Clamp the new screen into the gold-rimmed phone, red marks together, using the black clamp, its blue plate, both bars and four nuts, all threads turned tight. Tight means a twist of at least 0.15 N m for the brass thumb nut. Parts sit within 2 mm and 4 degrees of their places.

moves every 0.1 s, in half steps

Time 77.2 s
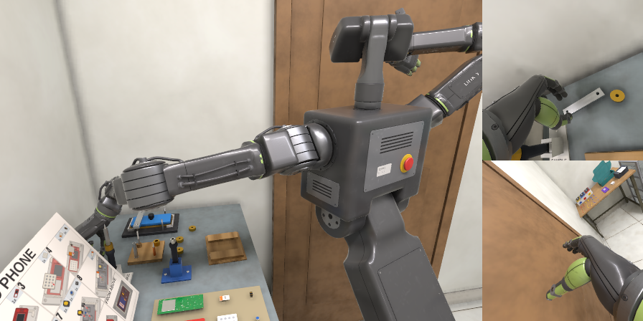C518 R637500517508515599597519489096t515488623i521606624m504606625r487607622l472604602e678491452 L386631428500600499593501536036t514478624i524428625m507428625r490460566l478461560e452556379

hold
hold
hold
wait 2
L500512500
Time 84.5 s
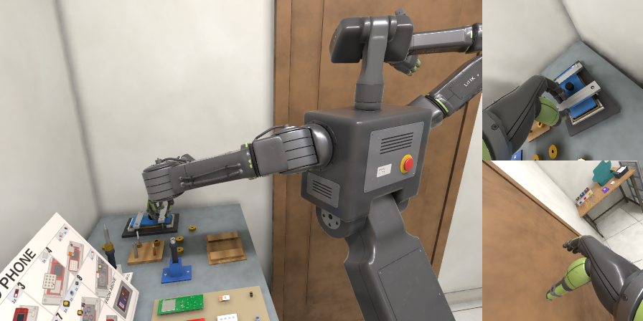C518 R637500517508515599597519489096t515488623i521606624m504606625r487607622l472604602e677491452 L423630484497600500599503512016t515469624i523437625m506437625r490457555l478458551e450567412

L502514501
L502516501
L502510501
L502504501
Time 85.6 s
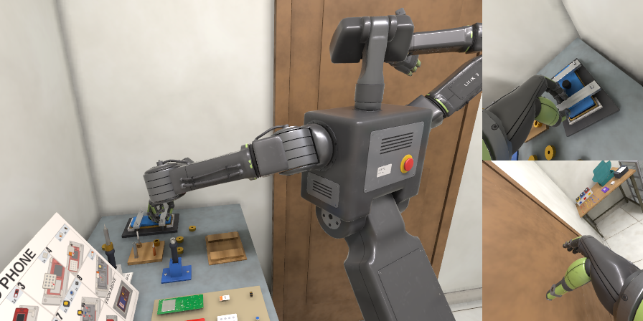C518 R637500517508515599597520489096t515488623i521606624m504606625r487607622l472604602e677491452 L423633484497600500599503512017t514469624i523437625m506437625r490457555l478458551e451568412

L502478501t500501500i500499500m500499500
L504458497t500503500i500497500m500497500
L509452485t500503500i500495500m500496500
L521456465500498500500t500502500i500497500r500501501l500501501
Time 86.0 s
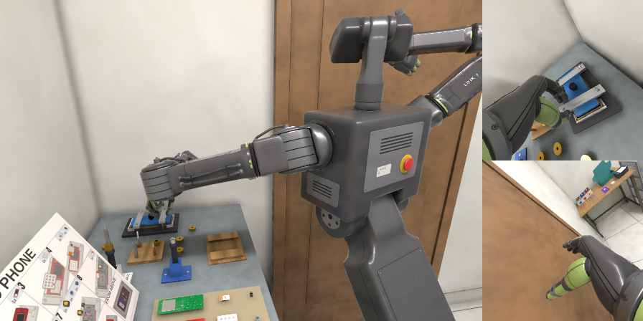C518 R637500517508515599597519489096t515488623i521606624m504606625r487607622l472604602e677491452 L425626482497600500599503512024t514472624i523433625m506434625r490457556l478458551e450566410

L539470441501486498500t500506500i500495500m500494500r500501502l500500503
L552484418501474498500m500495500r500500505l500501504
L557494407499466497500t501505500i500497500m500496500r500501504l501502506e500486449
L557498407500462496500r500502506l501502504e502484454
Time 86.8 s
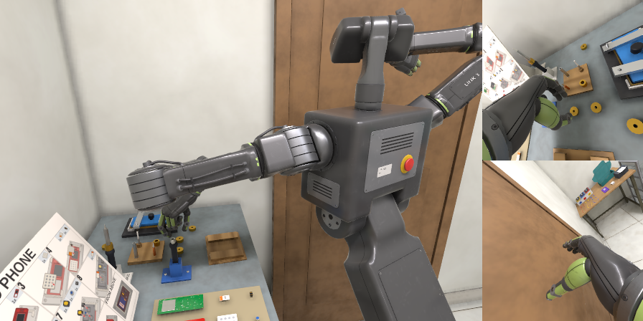C518 R637500517508515599597520489096t515488623i521606624m504606625r487607622l472604602e677491452 L445626448500600500588500547036t515479624i523428625m506428625r490460565l478460559e450561389

L511528481l500501501
L504522495498500499500
L502512501
hold
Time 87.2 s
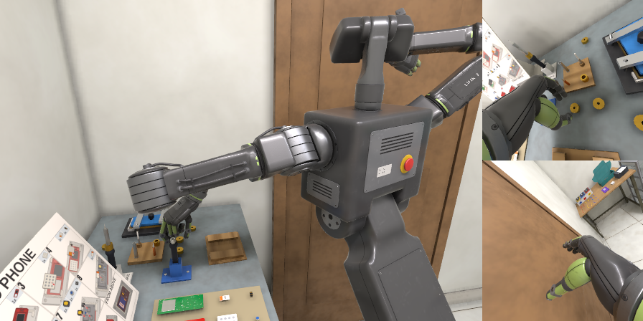C518 R637500517508515599597519489096t515488623i521606624m504606625r487607622l472604602e677491452 L446630447500600500588500548036t515479624i523428625m506428625r490460566l478461559e451562388

hold
hold
L499498502
hold
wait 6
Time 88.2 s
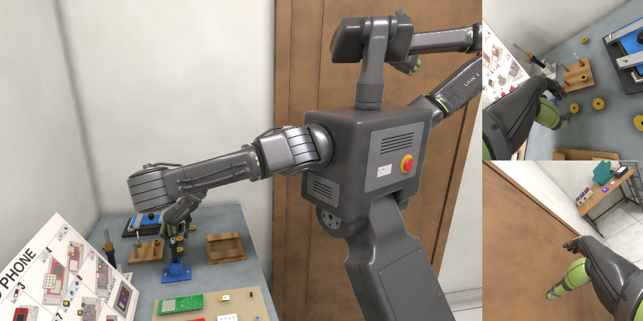C518 R637500517508515599597520489096t515488623i521606624m504606625r487607622l472604602e677491452 L446630447501600500588500548036t515479624i523428625m506428625r490460566l478461559e451562388

L501516503
L501532503
L501542503
L500544500500498500500
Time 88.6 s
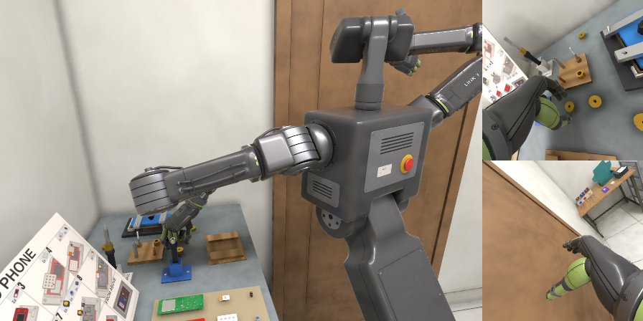C518 R637500517508515599597520489096t515488623i521606624m504606625r487607622l472604602e677491452 L446637447501600499588500548036t515479624i523428625m506428625r490460566l478461559e451565390

L499534502
L500520500
L502508501
L502502501
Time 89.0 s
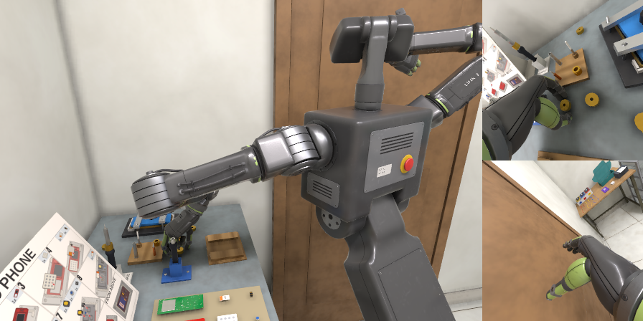C518 R637500517508515599597520489096t515488623i521606624m504606625r487607622l472604602e677491452 L446641447501600500587500548036t515479624i523428625m506428625r490460566l478461559e451567391

hold
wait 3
L502498501502502501500t500495500i500505500m500506500
Lt500489500i500511500m500512500
Lt500489500i500511500
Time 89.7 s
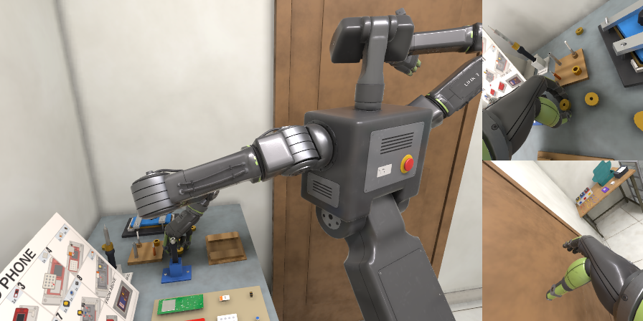C518 R637500517508515599597520489096t515488623i521606624m504606625r487607622l472604602e677491452 L446641447500600500588499548021t515472624i524435625m506436626r490460566l478461559e451567390

Lt500497500i500501500m500502499
Lt501494498i500501499m500502498r500500498l501500498
Lt501488496i499503498m500504497r500500497
L500494500i499505498r500500497l501499497
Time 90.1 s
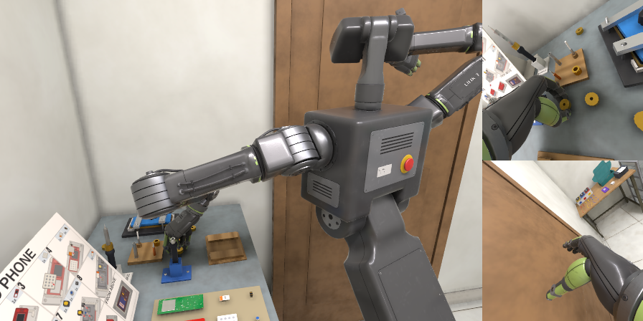C518 R637500517508515599597520489096t515488623i521606624m504606625r487607622l472604602e677491452 L446641447500600500588499548019t515470624i524435625m506436625r490460564l479461558e451567390

L500476500t501488497i499507498m500507498r500500497
L498452504500498500500t501489497r500500497l501499498
L485428513500494500500r500500497l500500498
L467414522500488500500r500500497l500500498
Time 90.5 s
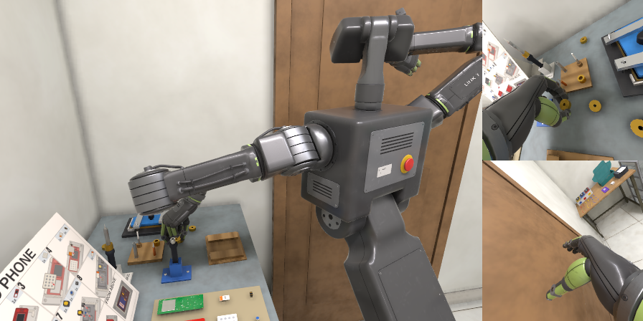C518 R637500517508515599597520489096t515488623i521606624m504606625r487607622l472604602e677491452 L443630449500600501586499550018t515470624i524436625m506437625r490460560l479460555e451564389

L446418534500482500500e492480527
L432434546498478499500r500499497l500499498e490488544
L422452554498476499500e492498560
L416468556499476502500
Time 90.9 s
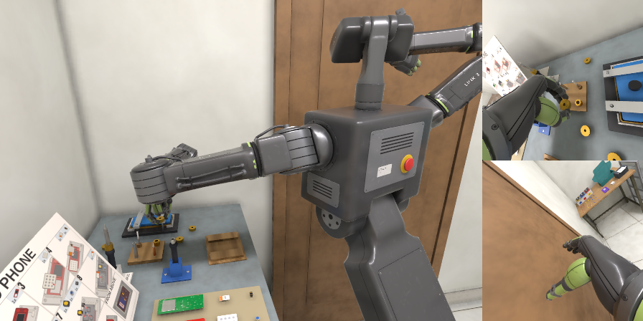C518 R637500517508515599597519489096t515488623i521606624m504606625r487607622l472604602e677491452 L428617459501600500577499564018t515470624i524436625m506437625r490459557l478459552e449561398

L412482556501476503500r500499499l500499499
L411494558501476503500
L414510557499478502500
L420524553499482502500r499498499l500500499
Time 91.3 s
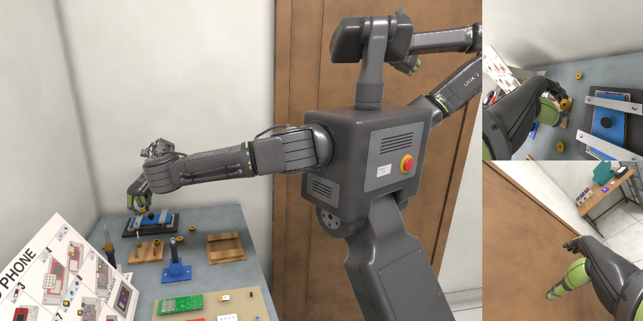C518 R637500517508515599597519489096t515488623i521606624m504606625r487607622l472604602e677491452 L411617470501600500566499575018t515470624i524436625m506437625r490458556l478458551e450563416

L440534538501488503500
L465538523501494503500
L484532510
L495524502
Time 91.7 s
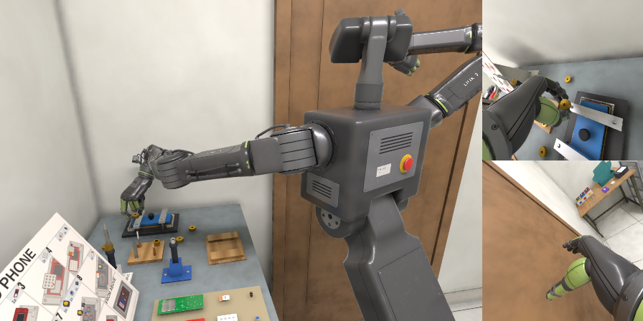C518 R636500517508515599597519489096t515488623i521606624m504606625r487607622l472604602e677491452 L402624476502600500561499579018t515470624i524436625m506437625r489457556l478458551e454566429

L499512497501500503500
hold
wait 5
L503496499
hold
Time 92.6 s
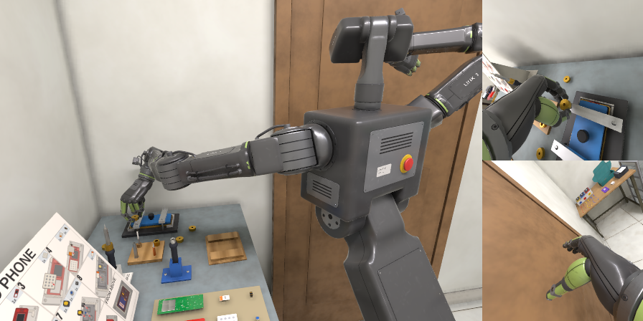C518 R637500517508515599597519489096t515488623i521606624m504606625r487607622l472604602e677491452 L402626476500600500561500579018t515470624i524436625m506437625r489457556l478458551e454567429

hold
hold
L503502499
L503508499499498502500
L503512499
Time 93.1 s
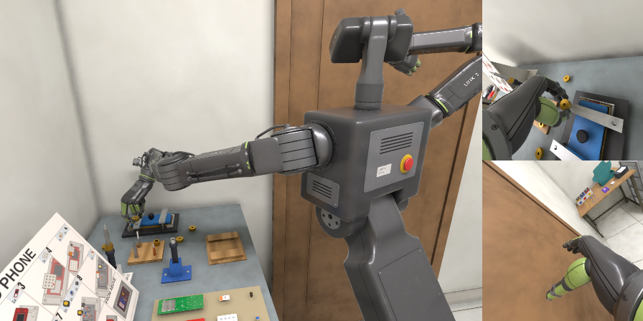C518 R637500517508515599597519489096t515488623i521606624m504606625r487607622l472604602e677491452 L402628476500600500560500580018t515470624i524436625m506437625r489457556l478458551e454567430

L503512499500500500500
L502510501
L502508501
hold
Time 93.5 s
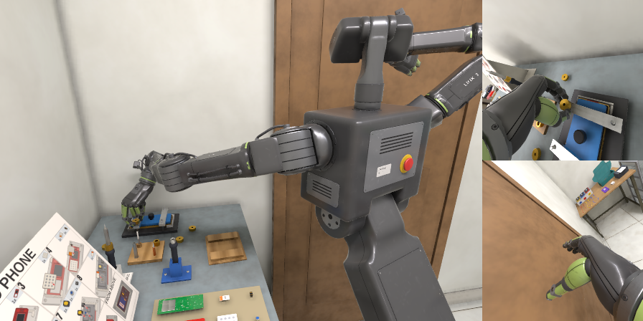C518 R637500517508515599597519489096t515488623i521606624m504606625r487607622l472604602e677491452 L402630476500600500561500580018t516470624i524436625m506437625r489457556l478458551e455569430

hold
L503498499500522500500e490492475
L503500499500546500500
L501500498500572500500
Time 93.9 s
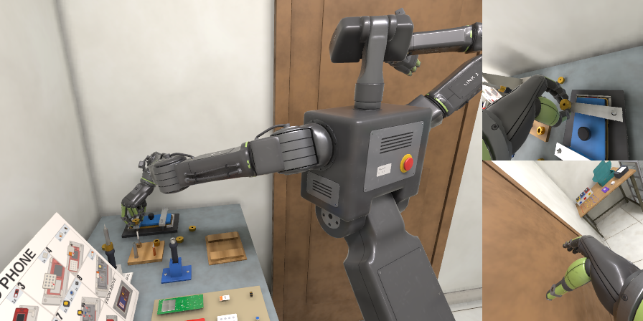C518 R637500517508515599597519489096t515488623i521606624m504606625r487607622l472604602e677491452 L402630476500600499577500564018t516470624i524436625m506437625r489457556l478458551e453567425

L501500498500592500500
L501500498500600500500
L501500498500602500500e489474405
L501500498500602500500
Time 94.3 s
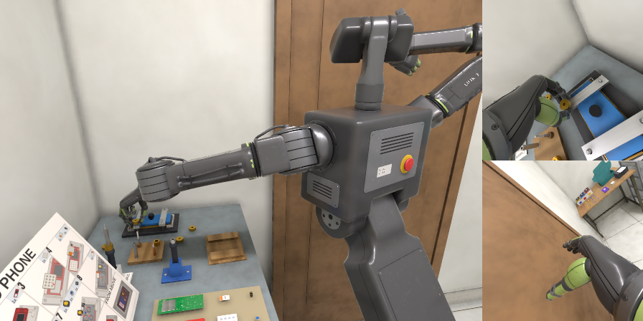C518 R637500517508515599597520489096t515488623i521606624m504606625r487607622l472604602e677491452 L402630475499600499600501504018t516470624i524436625m506437625r489457556l478458551e449564405

L501500498499600497500
L500500500501592498500
L500500500500582500500t499489497e504482464
L500500500500574500500
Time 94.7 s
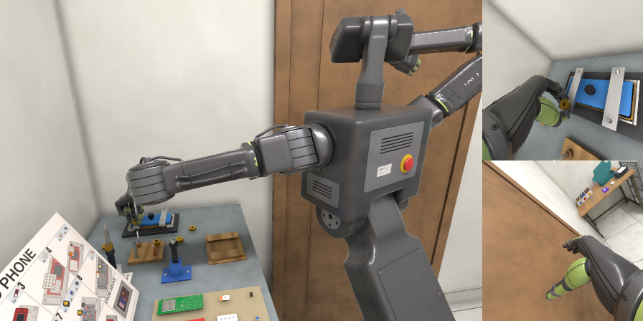C518 R637499517508515599597519489096t515488623i521606624m504606625r487607622l472604602e677491452 L402630475499600499575500434018t516469624i524436625m506437625r489457556l478458551e450560393

L500500500501566498500
L500500500501560498500
L500500500500558500500
L500500500500560500500
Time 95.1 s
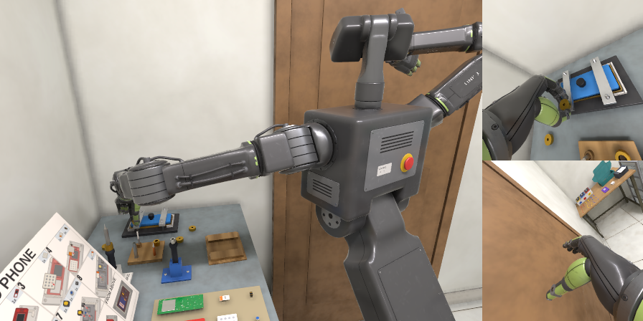C518 R637500517508515599597519489096t515488623i521606624m504606625r487607622l472604602e677490452 L402630475499600499539500408018t515470624i524436625m506437625r489457556l478458551e450560392

L500500500500562500500
L500500500500562500500e502534534
L502500501500560500500
L502500501500556500500
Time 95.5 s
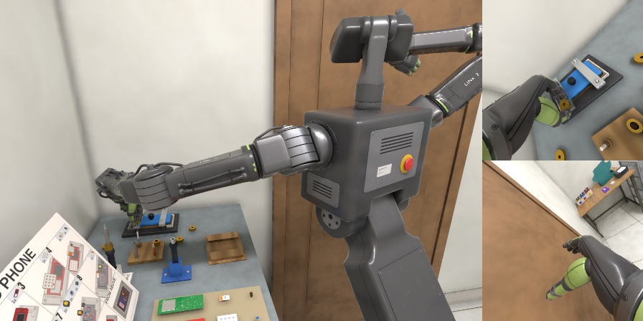C518 R637500517508515599597520489096t515488623i521606624m504606625r487607622l472604602e678491452 L402630475499600500495500400018t515470624i524436625m506437625r489457556l478458551e450566399

Lt500494499i500503500m500503499
L502500501499488502500t501500500i500499500m500501500
L503500499499456502500t500502500i500498500m500498500
L501500498499440502500t500504500i500495500m500495500
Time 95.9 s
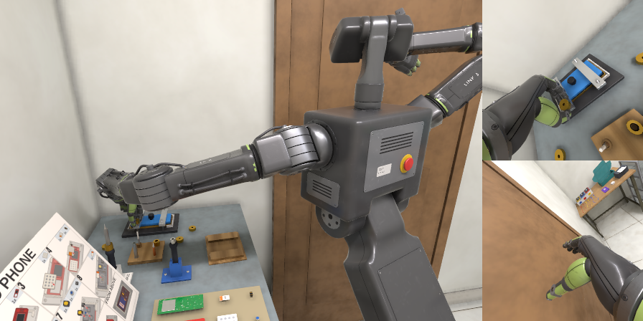C518 R637500517508515599597519489096t515488623i521606624m504606625r487607622l472604602e677491452 L402631475499600500508500400022t515472624i524434625m506435625r489457556l478458551e450566399

L501498498500434500500i500496500
L502496501500434500500
L504494502500436500500t500502500m500497500r500501502l500501501
L505496503502438501500r500502506l501502505e501498487
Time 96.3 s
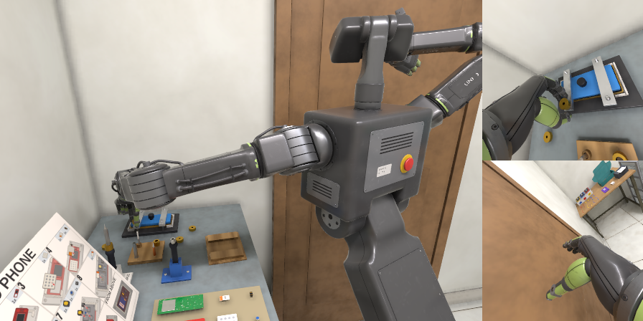C518 R637499517508515599597519489096t515488623i521606624m504606625r487607622l472604602e677491452 L402630475499600499548499412029t515475624i524431625m506431625r490457556l478459551e450561392

L504496502502436501500t500502500i500499500r500501504l501501504e503514495
L502498501500426500500r501503504l501502504e506532507
L501496503500418500500r501502504l501501504
L499496502499410502500l501500504
